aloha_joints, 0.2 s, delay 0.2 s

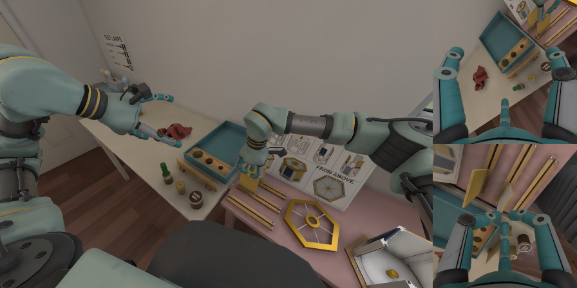R joints 96 11 -97 97 -119 102 73, 471 13 161, 5 -2 -100, -94 33 -5, 14, tips 0 -15 144, 14 8 143, -12 7 143. L joints 63 70 -12 144 -124 115 -97, 381 279 373, 66 -31 -68, -54 -83 -15, 142, tips 0 82 147, 71 -41 147, -71 -41 147. Torso joints 304. Base. Camera 105 29 607, 71 23 -66, 31 -95 0
[1.107, 1.230, -0.208, 2.518, -2.159, 2.015, -1.693, 1.00, 0.000, 0.082, 0.147, 0.071, -0.041, 0.147, -0.071, -0.041, 0.147, 1.679, 0.194, -1.685, 1.692, -2.084, 1.786, 1.268, 0.10, 0.000, -0.015, 0.144, 0.014, 0.008, 0.143, -0.012, 0.007, 0.143, 0.304, 0.000, 0.000, 0.000]

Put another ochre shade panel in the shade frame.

[1.104, 1.231, -0.205, 2.517, -2.157, 2.012, -1.693, 1.00, 0.000, 0.082, 0.147, 0.071, -0.041, 0.147, -0.071, -0.041, 0.147, 1.661, 0.193, -1.692, 1.692, -2.099, 1.771, 1.278, 0.18, 0.000, -0.021, 0.146, 0.019, 0.011, 0.146, -0.018, 0.011, 0.146, 0.304, 0.000, 0.000, 0.000]
